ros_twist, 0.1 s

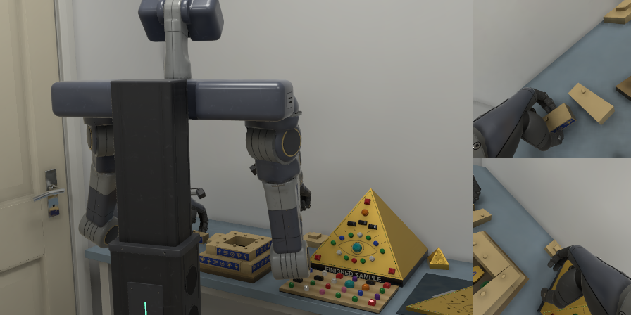R 442 -173 931, 0 0 -100, 100 -1 0, 42, tips 15 18 124, 24 75 125, 6 75 125, -10 41 66, -22 39 59. L 548 177 828, 0 0 -100, -97 25 0, 44, tips 15 -17 124, 23 -76 125, 7 -76 126, -10 -40 66, -21 -39 60. Base. Camera -1164 -520 1423, 94 30 -18, 30 -95 -2

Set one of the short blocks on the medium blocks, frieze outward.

right_twist: {linear: {x: 0.000, y: 0.000, z: 0.000}, angular: {x: 0.00, y: 0.00, z: 0.00}}
right_gripper: {position: 0.042}
right_thumb: {thumb_x: 0.000, thumb_y: 0.000, thumb_z: 0.000}
right_index: {index_x: 0.000, index_y: 0.000, index_z: 0.000}
right_middle: {middle_x: 0.000, middle_y: 0.000, middle_z: 0.000}
right_ring: {ring_x: 0.000, ring_y: 0.000, ring_z: 0.000}
right_little: {little_x: 0.000, little_y: 0.000, little_z: 0.000}
left_twist: {linear: {x: 0.000, y: 0.000, z: 0.000}, angular: {x: 0.00, y: 0.00, z: 0.00}}
left_gripper: {position: 0.029}
left_thumb: {thumb_x: 0.000, thumb_y: 0.009, thumb_z: 0.000}
left_index: {index_x: 0.000, index_y: 0.000, index_z: 0.000}
left_middle: {middle_x: 0.000, middle_y: 0.000, middle_z: 0.000}
left_ring: {ring_x: 0.000, ring_y: 0.000, ring_z: 0.000}
left_little: {little_x: 0.000, little_y: 0.000, little_z: 0.000}
cmd_vel: {linear: {x: 0.000, y: 0.000}, angular: {z: 0.00}}
